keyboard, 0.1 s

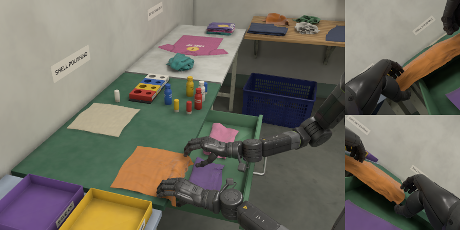R 67 765 998, -71 69 15, -68 -72 14, 49, tips 15 15 124, 21 79 125, 4 79 125, -13 79 122, -28 81 110. L -21 783 822, -67 69 29, 63 73 -27, 53, tips 15 -13 124, 21 -82 126, 4 -80 125, -13 -79 121, -27 -81 109. Base. Camera 1553, -1 50 87, 100 1 0

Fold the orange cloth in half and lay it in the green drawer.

R> a1 f1 L> d2 r1 s1 x18 thumb 0 -2 0 index 0 4 0 middle 0 3 0
